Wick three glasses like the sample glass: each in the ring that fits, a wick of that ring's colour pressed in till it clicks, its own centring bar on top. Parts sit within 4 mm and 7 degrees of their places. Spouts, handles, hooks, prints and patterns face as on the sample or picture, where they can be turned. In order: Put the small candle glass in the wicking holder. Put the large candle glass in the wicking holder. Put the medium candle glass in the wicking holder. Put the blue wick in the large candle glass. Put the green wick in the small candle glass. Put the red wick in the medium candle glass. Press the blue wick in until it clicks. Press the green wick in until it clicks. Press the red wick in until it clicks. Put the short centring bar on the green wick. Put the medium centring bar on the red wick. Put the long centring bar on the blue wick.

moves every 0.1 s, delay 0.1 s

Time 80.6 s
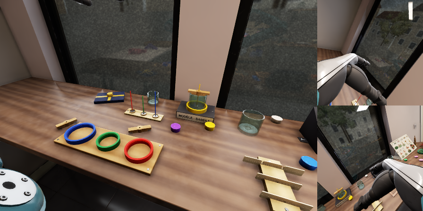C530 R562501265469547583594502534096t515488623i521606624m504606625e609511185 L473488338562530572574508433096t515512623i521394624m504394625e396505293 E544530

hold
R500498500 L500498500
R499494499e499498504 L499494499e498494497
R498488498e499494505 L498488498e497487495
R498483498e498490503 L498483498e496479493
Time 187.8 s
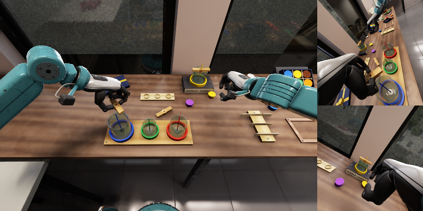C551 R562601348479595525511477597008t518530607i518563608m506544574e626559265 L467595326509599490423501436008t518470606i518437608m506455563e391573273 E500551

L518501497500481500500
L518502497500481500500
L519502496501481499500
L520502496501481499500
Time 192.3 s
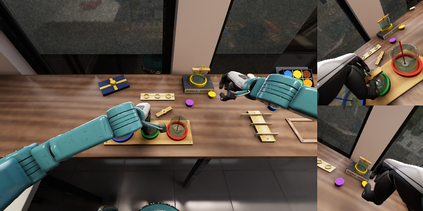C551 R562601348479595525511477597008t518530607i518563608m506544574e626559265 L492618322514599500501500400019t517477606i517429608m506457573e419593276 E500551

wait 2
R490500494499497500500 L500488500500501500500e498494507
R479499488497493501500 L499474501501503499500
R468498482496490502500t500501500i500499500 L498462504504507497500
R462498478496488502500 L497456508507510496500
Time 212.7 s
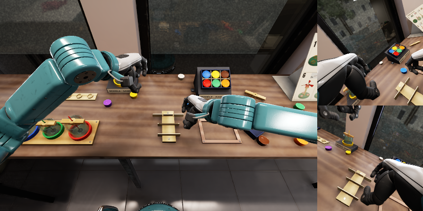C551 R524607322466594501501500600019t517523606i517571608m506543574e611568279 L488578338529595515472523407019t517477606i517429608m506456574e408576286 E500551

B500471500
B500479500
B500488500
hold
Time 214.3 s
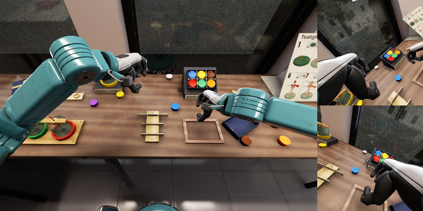C551 R541611333466594504513500599019t517523606i517571608m506543574e618565273 L489578338529594515472523407019t517477606i517429608m506456574e408576286 E500551

R547509529500509500500e512489489
R548509529501510500500e509492491
R547510529501510500500
R547510529500509500500
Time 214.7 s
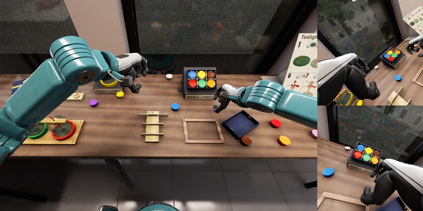C551 R561615346467594509527500596019t517523606i517571608m506543574e623561268 L489578338529594515472523407019t517477606i517429608m506456574e408576286 E500551

R547510529500509500500
R547509529501510500500
R546509529501510500500
R546510529500510500500
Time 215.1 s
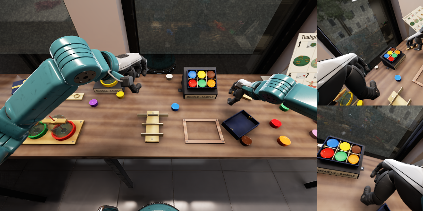C551 R581619359468594514540500592019t517523606i517571608m506543574e624560267 L489578338529594515472523407019t517477606i517429608m506456574e408576286 E500551

R547510529500509500500e492501513
R545511528500508499500e490500514
R536514522501507499500
R524516515501506500500
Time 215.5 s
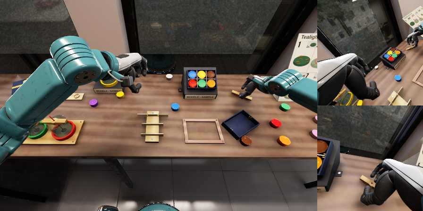C551 R601624371470594517551500586019t517523606i517571608m506543574e621561272 L489578338529594515472523407019t517477606i517429608m506456574e408576286 E500551

R512511508500504500500
hold
hold
hold
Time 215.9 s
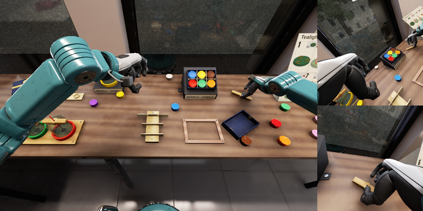C551 R605628374471594519555500584019t517523606i517571608m506543574e618563275 L489578338529594515472523407019t517477606i517429608m506456574e408576286 E500551

hold
hold
hold
R500506500
R500513501t501503500i500497500
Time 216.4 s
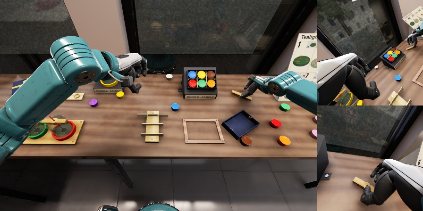C551 R605628374471594519555500583019t517523606i517571608m506543574e618563275 L489578338529594515472523407019t517477606i517429608m506456574e408576286 E500551

R500516501t500502500i500498499
R500514500i500498500
R500509500i500498499
Rt500503499i500497499m500500498
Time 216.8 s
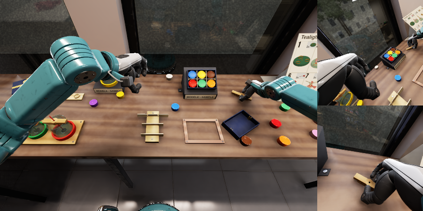C551 R605634374471594519555500583015t517525606i517569608m506543574e616566276 L489578338529594515472523407019t517477606i517429608m506456574e408576286 E500551

Rt500499500i500499500m500501500
Rt500501500i500498500m500500499
Ri500499501m500500501
Rt501504500i501496500m500500501
Rt501504500i501495500
Rt501504500
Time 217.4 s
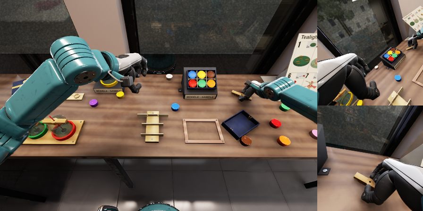C551 R605634374471594519555500583011t517528606i518564608m506543574e615566276 L489578338529594515472523407019t517477606i517429608m506456574e408576286 E500551

Rt500501500i499500500
Rt500500499i500499499
Rt500502498i500496498m500500497
Rt500504498i501494497
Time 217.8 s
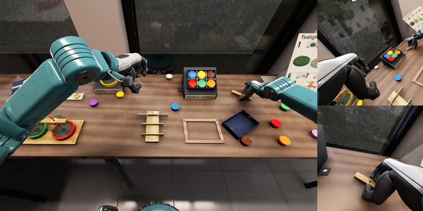C551 R605634374471594519555500583009t517529606i518563608m506544574e615566276 L489578338529594515472523407019t517477606i517429608m506456574e408576286 E500551

Ri501495498m500500497
Rt500505498i501494498m500500497
Rm500500497
Rm500500497
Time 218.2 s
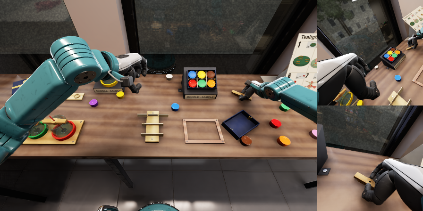C551 R605634374471594519555500583008t518530606i518563608m506544570e615566276 L489578338529594515472523407019t517477606i517429608m506456574e408576286 E500551

R500498500m500500497
R500486500
R500470500m500500497
R500457500
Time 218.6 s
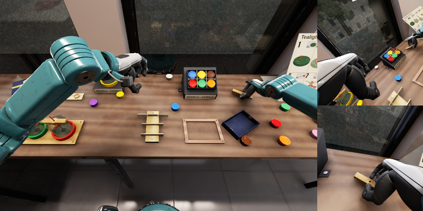C551 R605630374471594519555500583008t518530606i518563608m506544566e616565275 L489578338529594515472523407019t517477606i517429608m506456574e408576286 E500551

R500450500m500500497
R500445500e512476496
R500447500e510476497
R499456499t500504498m500501499
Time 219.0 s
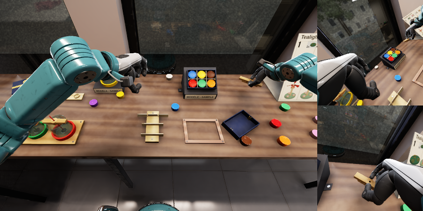C551 R605611374471594519555500583008t518530606i518563608m506544563e621557273 L489578338529594515472523407019t517477606i517429608m506456574e408576286 E500551

R499467500
R500482500
R500494500
hold
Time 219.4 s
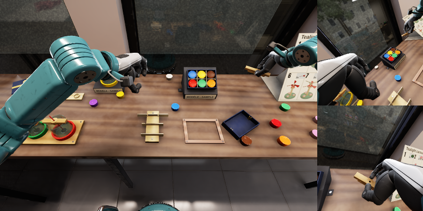C551 R605597374471594519555500583008t518530606i518563608m506545563e623551273 L489578338529594515472523407019t517477606i517429608m506456574e408576286 E500551

hold
B500502500
B499508500
B498517500
R498499500 B497527500
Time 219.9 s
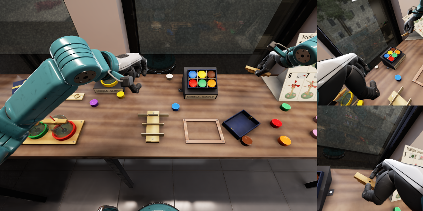C551 R605597374471594519555500583008t518530606i518563608m506545563e623551273 L488578338529595515472523407019t517477606i517429608m506456574e408576286 E500551

B497535500
B496542500
B495549499
B494554499
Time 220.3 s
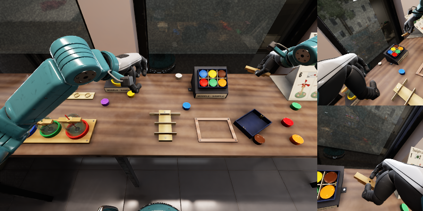C551 R605597374471594519555500583008t518530606i518563608m506545563e623551273 L489578338529595515472523407019t517477606i517429608m506456574e408576286 E500551

B494559500
B494563500
B493566499
B493567499
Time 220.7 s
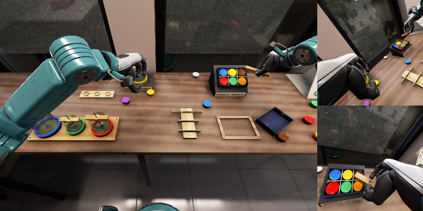C551 R605596374471594519555500583008t518530606i518563608m506545563e623551273 L489578338529595515472523407019t517477606i517429608m506456574e408576286 E500551

B493567500
B493567500
B493565500
B494561499
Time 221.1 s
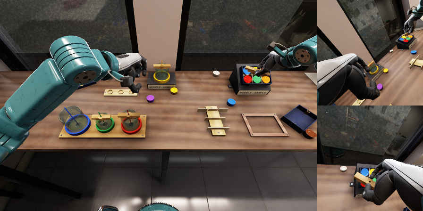C551 R605596374471594519555500583008t518530606i518563608m506545563e623551273 L489578338529594515472523407019t517477606i517429608m506456574e408576286 E500551

B494556499
B495551500
B495545500
B496538500
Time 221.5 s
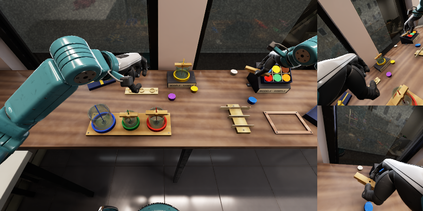C551 R605596374471594519555500583008t518530606i518563608m506545563e623551273 L489578338529594515472523407019t517477606i517429608m506456574e408576286 E500551

B497530500
B498522500
B499513500
hold
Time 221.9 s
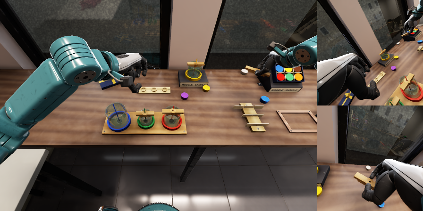C551 R605596374471594519555500583008t518530606i518563608m506545563e624551273 L489578338530594515472523407019t517477606i517429608m506456574e409576286 E500551

hold
hold
hold
hold
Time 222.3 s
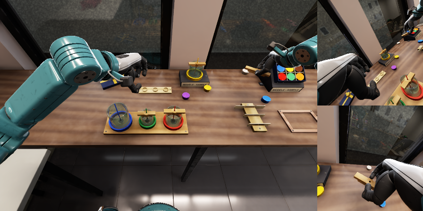C551 R605597374471594519555500583008t518530606i518563608m506545563e623551273 L488578338529595515472523407019t517477606i517429608m506456574e408576286 E500551

hold
hold
R487500496500498500500 L489500510500497500500
R472499492500497500500 L476500521500494500500
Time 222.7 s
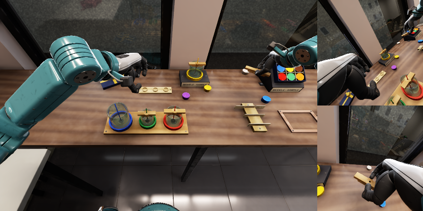C551 R605596374471594519555500583008t518530606i518563608m506545563e623551273 L489578338529594515472523407019t517477606i517429608m506456574e408576286 E500551

R459499489500495500500 L465500530501492499500
R452499488500494500500 L460501535501490499500
R449500487500494500500 L458501537501489499500
R449500486499494501500 L458500537501489499500
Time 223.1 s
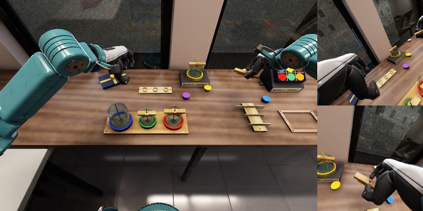C551 R589596370470594517549500587008t518530606i518563608m506545563e623552273 L475578350528594519483524404019t517477606i517429608m506456574e403574283 E500551

R449499486499494501500e492502510 L458500537501489499500
R448499486500493500500e490501512 L458500537501489500500
R448499486500493500500 L458500537501489500500
R449500486499494501500 L459500536501490499500
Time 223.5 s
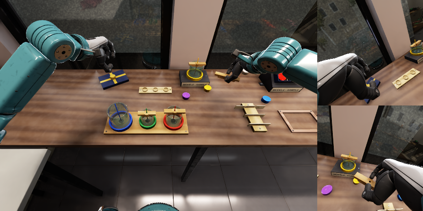C551 R567596364468594514541500591008t518530606i518563608m506545563e619554277 L457578366526594523499525403019t517477606i517429608m506456574e399572282 E500551

R449500486499494501500 L466500530501492499500
R449499486500493500500 L475500523501493500500
R449499486500493500500e478504519 L487499513
R449500487500494500500e476503520 L496500504
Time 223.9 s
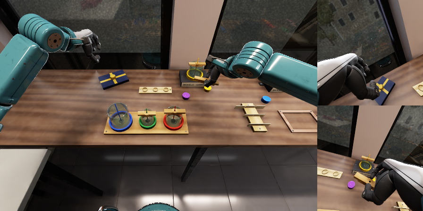C551 R545596357467594511532501595008t518530606i518563608m506545563e612557284 L442578379524593527511525404019t517477606i517429608m506456574e399569284 E500551

R449499487500494501500
R449499486499494501500
R449499486499494500500
R449499486500494500500
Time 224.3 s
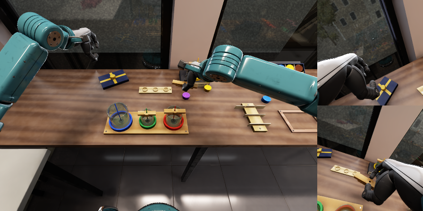C551 R526595352465593508525501597008t518530606i518563608m506545563e600559292 L441578380523593528512526404019t517477606i517429608m506456574e400569284 E500551

R449499486500493500500e465502515
R449500486500493501500e463500514
R449499486500494501500e461500512
R449499486500494500500e459501510
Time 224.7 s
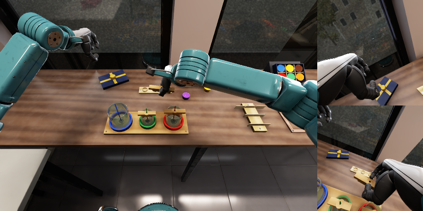C551 R501595345465593504514502599008t518530606i518563608m506545563e585560299 L441578380523593528512526404019t517477606i517429608m506456574e400569284 E500551

R448499486500494500500t499504498i502493496e458500508
R449500486500494501500e458500506
R449500487500494501500e458500503
R451502487500495500500e458500500
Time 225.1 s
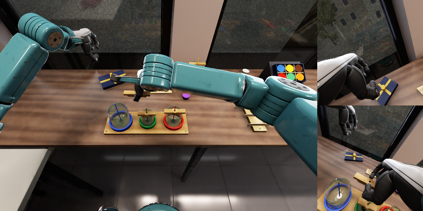C551 R479595339464593500506502600008t517530606i519563608m506545563e567560302 L441578380523593528512526404019t517477606i517429608m506456574e400569284 E500551

R461506489501495500500e467500498
R473510492501496501500e479498499
R487507497500498501500
hold
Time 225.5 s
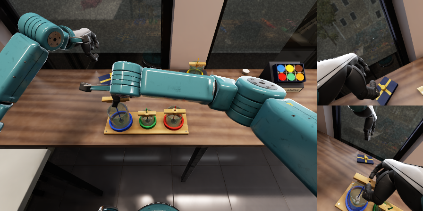C551 R462597334464593498498501600008t517530606i519563608m506545563e553560302 L441578380523593528512526404019t517477606i517429608m506456574e400569284 E500551

R500500500
hold
hold
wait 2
R500503499498503499500e497494501
